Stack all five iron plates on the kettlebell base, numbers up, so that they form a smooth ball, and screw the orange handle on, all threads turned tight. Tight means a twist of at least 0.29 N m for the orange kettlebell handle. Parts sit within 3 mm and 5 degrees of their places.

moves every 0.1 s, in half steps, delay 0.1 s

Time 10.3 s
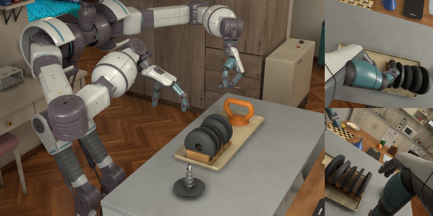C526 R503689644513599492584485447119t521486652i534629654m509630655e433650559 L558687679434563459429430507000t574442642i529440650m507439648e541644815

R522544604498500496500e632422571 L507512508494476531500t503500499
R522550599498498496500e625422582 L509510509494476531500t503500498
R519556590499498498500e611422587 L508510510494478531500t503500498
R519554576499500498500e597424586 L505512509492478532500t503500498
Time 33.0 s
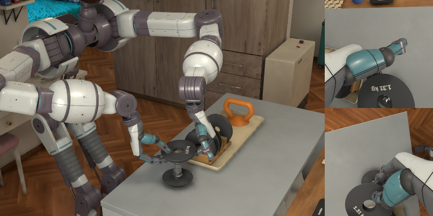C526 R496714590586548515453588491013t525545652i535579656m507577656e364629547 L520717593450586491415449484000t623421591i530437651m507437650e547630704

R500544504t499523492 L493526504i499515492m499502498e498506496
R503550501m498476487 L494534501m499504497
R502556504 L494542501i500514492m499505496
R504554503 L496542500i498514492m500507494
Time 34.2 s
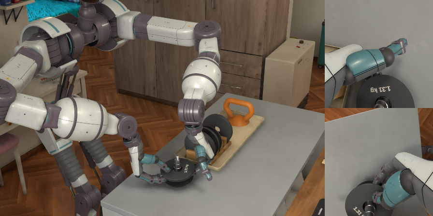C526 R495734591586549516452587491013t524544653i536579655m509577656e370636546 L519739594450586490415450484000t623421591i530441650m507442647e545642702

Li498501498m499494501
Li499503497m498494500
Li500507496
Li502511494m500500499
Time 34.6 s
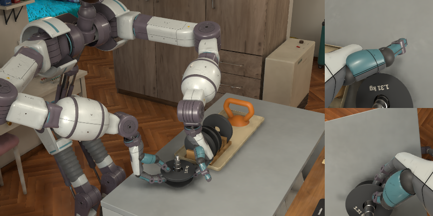C526 R495734591585550516451587491012t523544653i535577655m509576656e371636546 L519739593450586490415449484000t623421591i528436650m505435648e545642702

R505504497499500503500t501516494i498491497m499491496 L504498500i501513495m501504500
R504504498498500508500t500501500i500501500m500499500 L509498500i501511496m502508500
R498504496495500516500t500499500m500501500 L514500501i500509498m502508500
R494504497495500523500i500501500 L517500502i500509497m501508499
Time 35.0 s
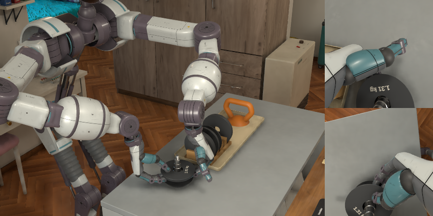C526 R495734591584552516449585491015t524542653i536579655m509576656e372635546 L520739594450586491415449484000t623421591i530440649m507440648e545643702

R489502497494500531500t500500499m500502500 L521500505i500508498m500504499
R489502497494500531500i500502500m500502500e557470501 L521498505i499505498m499500498
R488498500494500526500t500500499i500504500m500503499 L521500505i499501498m499493499
R493488499495500516500m500502499 L518500504i499494500m498492500
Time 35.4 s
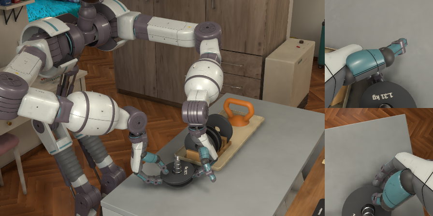C526 R492736590571569514432573487018t524541652i535580655m509580656e382630546 L524740594451586491415450484000t623421591i530444649m507441648e546643704

R490474499499500510500i500501500 L519498506i499492501m498492500
R492454498t499498501i499498500m500500499 L516492505i498492501e503488505
R492430498m500498499 L516474505i500498501m501501500
R497404499t498498501i499498500 L513448502i501503500m502505500
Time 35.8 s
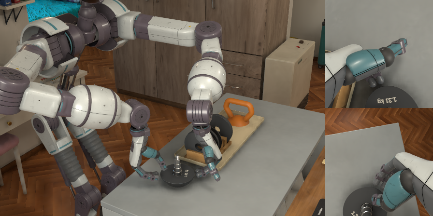C526 R490727590568572513430570487022t523538653i535580655m509581655e380626546 L528738595451587490415450484000t623421591i528435650m505434648e547641705

R503392501499500503500e477458504 L505424502i501505499
R509388504497498504500i499499500m500499500e492450507 L503400501e505444509
R516400512497494506500e513450507 L500386500e502436508
R527416520493488508500 L502376499i500501500e500430512
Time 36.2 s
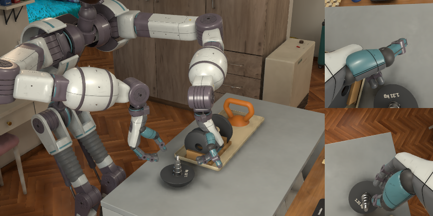C526 R491706590567573513428568485022t522537654i534579655m509579655e377617547 L529719595451587490415450484000t623421591i529440649m507439648e548631708

R537444530490482515500 L501390506500500504500e503446519
R551462538486476521500 L506400515497496506500e508454532
R559480545486474524500 L510420531493492513500e516472550
R561490549484472525500 L514438547489486517500e524486578
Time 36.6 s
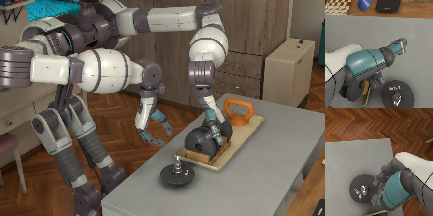C526 R499697598555582516424557468022t521537654i533579655m509579655e396607550 L529699598448585487417447483000t623421591i529440649m507439648e550621714

R559498550484472525500 L515462560486482524500
R556498549483472523500 L515480569485480526500
R556500549483472523500 L515494574481478528500
R556498549483472523500 L516502576481478528500
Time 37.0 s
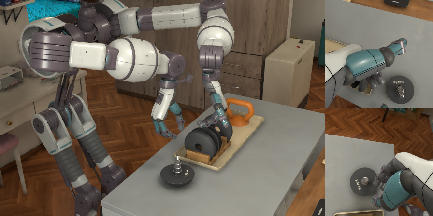C526 R508697606539591515424541450022t521537654i533579655m509579655e416602556 L531693609439575473428434479000t623421591i529440649m507439648e554623730

R556498549484472525500e618478566 L517504577482478530500e514540627
R557498551483472523500e613480570 L514504576482476530500
R557498551483472523500e610484577 L514502576481476528500
R557500551483472523500e604492578 L512504576481478528500
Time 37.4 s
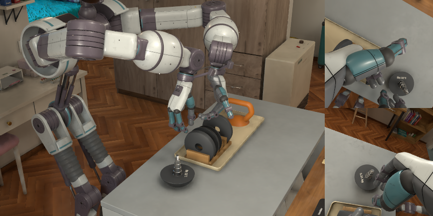C526 R520697617518598510432519430022t521537654i533579655m509579655e445598573 L534693625432555451448417479000t623421591i529440649m507439648e557633761

R553502546485474522500e594498576 L513504575481478528500
R548500542485476519500e579500571 L513502575480478529500
R537502534488480516500e563500561 L512506576482478530500
R525502525492486511500 L511508574482478530500
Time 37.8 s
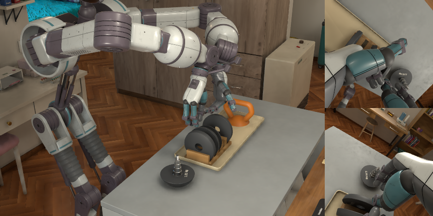C526 R529698626502600502443503418021t521537654i533579655m509579655e462598587 L536693639433534434469406484000t623421591i529440650m507439648e553642785

R514496513496492505500 L511500571481476528500
L510504572481476528500
L508504569480478527500
R499500498 L509504563483482523500
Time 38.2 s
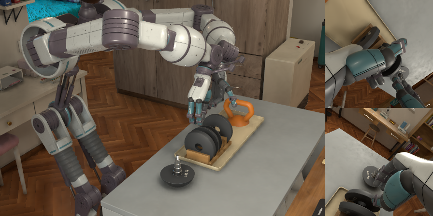C526 R531698627500600500446500416021t521537654i533579655m509579655e465598590 L539692651439515422487401492000t623421591i529440650m507439648e547646802

L507504551485486519500
L507502533490490515500
L502502517496494509500
hold
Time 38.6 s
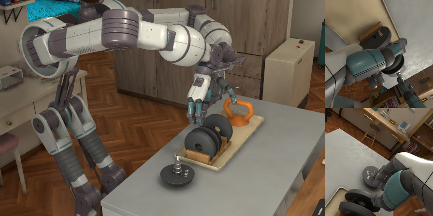C526 R531698627500600500446500416021t521537654i533579655m509579655e465598590 L540692661446500416500400500000t623421591i529440650m507439648e539650817

hold
hold
hold
hold
hold
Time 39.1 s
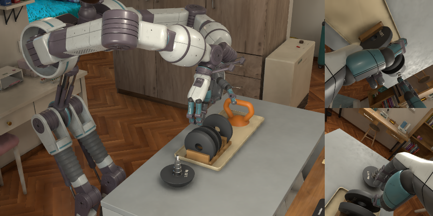C526 R531698627500600500446500416021t521537654i533579655m509579655e465597590 L540692660446500416500400500000t623421591i529440650m507439648e539650817

R502500499 L500500500
hold
hold
hold
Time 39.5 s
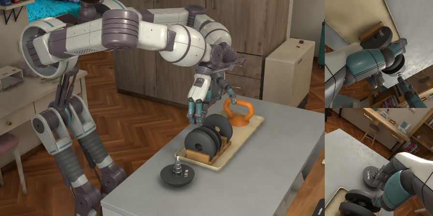C526 R531698627500600500446500416021t521537654i533579655m509579655e465598590 L540692660446500416500400500000t623421591i529440650m507439648e539650817

R500512500
R499526498
R501544497
R503554496
R502556499
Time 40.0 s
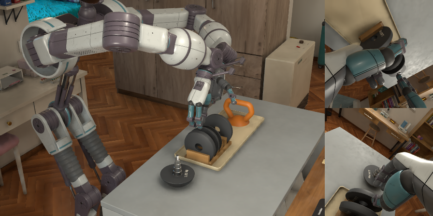C526 R531702627500600500446500416021t521537654i533579655m509579655e466600590 L540692661446500416500400500000t623421591i529440650m507439648e539650817

R500546500
R498536501
R497528499
R500516500t500499500
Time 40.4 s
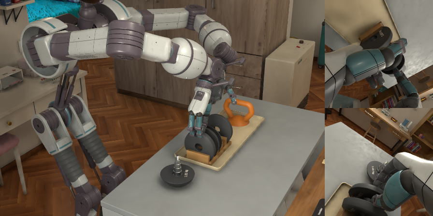C526 R531712627500600500446500416021t521538653i533579655m509579655e468607590 L540692660446500416500400500000t623421591i529440650m507439648e539650817

hold
Rt500497500
Rt500496500
hold
Rt500501501i500495500m500496500
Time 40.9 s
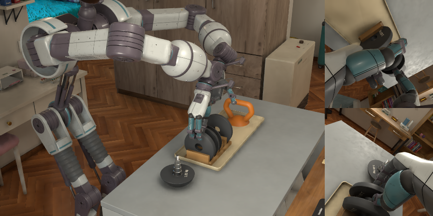C526 R531714626500600500446500416018t521540652i533579655m509579655e468608589 L540692660446500416500400500000t623421591i529440650m507439648e539650817

Ri500493500m500494500
Rt500502501i500493500
Rt500504500i500498499m500499499
Rt501506498i499495498m500497498
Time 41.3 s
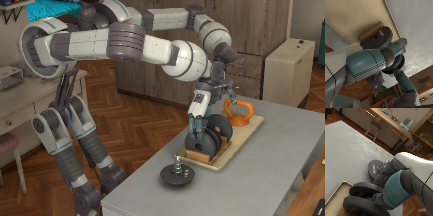C526 R531714626500600500446500416013t521541654i534574656m509575655e468608589 L540692661446500416500400500000t623421591i529440650m507439648e539650817

Rt502518494i498489496m499491496
Rt503528489i497483494m499485494
Rt503531487i497482493m499484493
Rt504531487
hold
Rm498485493
hold
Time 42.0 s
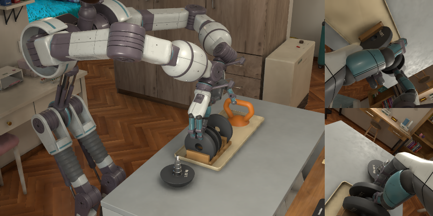C526 R531714626500600500446500416010t522544653i534573655m509574654e469608590 L540692660446500416500400500000t623421591i529440650m507439648e539650817

hold
R500494500
R500488500
R500480500
R500470500e495478503
R500458500e493472504
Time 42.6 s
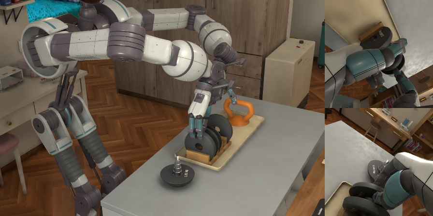C526 R531713626500600500446500416010t522543653i534573655m509574655e468608589 L541693660446500416500400499000t623421591i529440650m507439648e539650817

R499448503e489468501
R499424503e486464499
R498412501e481458499
R500390500e475444500
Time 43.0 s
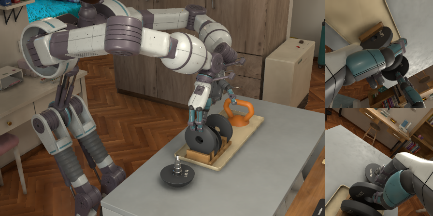C526 R532701626500600500446500416010t521543653i534573655m509574655e465600589 L541692660446500416500400500000t623421591i529440650m507439648e539650817

R497384499e473436505 L496500500
R493376499e468414517 L492498493
R483376498e460402522 L484500484
R470376496e449410512 L474498464
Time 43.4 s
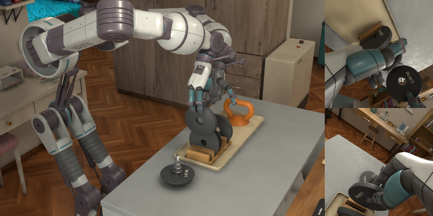C526 R531682626500600500446500416010t522543653i534573655m509574655e461589590 L540692659446500416500400499000t623421591i529440650m507439648e539650817

R457380492e441428496 L464498447
R449398487e439444488 L455498434e529500448
R447414486e442454486 L453498430e530498443
R453430489e450464488 L452496428e530500438
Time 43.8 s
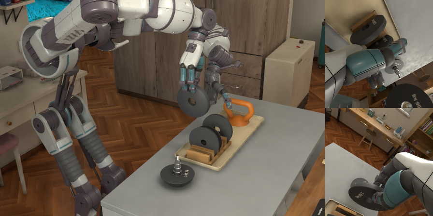C526 R521659624500600500446500416010t522543653i534573655m509574655e446572589 L531692646446500416500400500000t623421591i529440650m507439648e545650806

R465442494e458472491 L453496430e528500435
R476460497e475482496 L456498435e526500436
R486470499e483488498 L459498442e522498440
R493482499e493494499 L469496455e516498455
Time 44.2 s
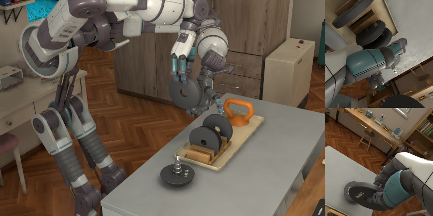C526 R515652623500600500446500416010t522543653i534573655m509574655e440568587 L523692633446500416500400500000t623421591i529440650m507439648e550650793

Re498496501 L479498470e511498469
L491498487e504498486
Le503498496
R497490504
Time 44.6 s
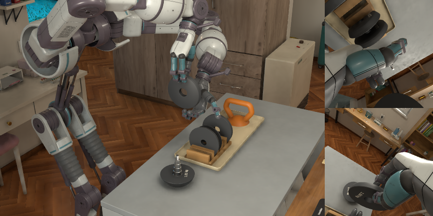C526 R515652623500600500446500416010t522543653i534573655m509574655e440568587 L520691629446500416500400500000t623421591i529440650m507439648e552650789

hold
hold
hold
hold
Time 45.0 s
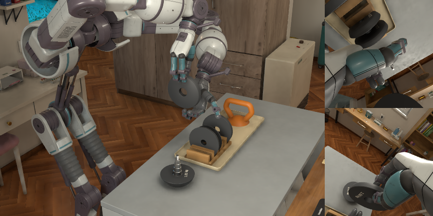C526 R515652623500600500446500416010t522543653i534573655m509574655e440568587 L520691629446500416500400500000t623421591i529440650m507439648e552650789

R496490502
hold
hold
hold
